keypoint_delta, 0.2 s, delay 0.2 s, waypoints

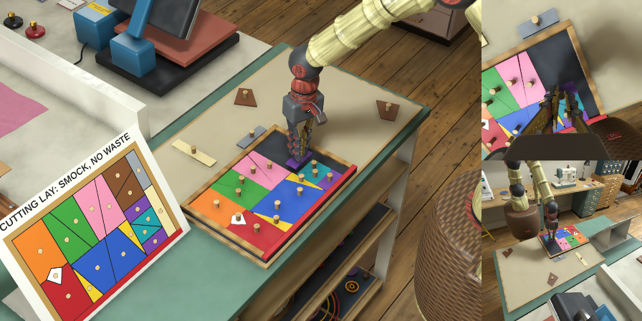R 145 1277 1365, 0 100 0, 87 0 49, 12. Base. Camera 1354, 0 69 72, 100 1 0

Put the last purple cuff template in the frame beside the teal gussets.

R500516501510501505490501494 B500501500
